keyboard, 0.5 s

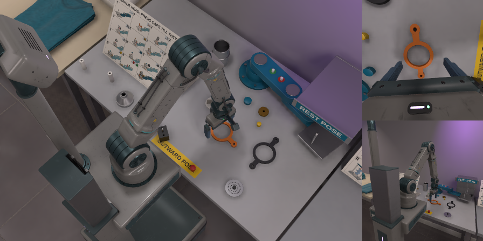R 113 1507 750, -1 100 0, -79 -1 -61, 110. Base. Camera 1555, -2 89 46, 100 3 0

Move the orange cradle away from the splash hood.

> d11 f33 w2 l1
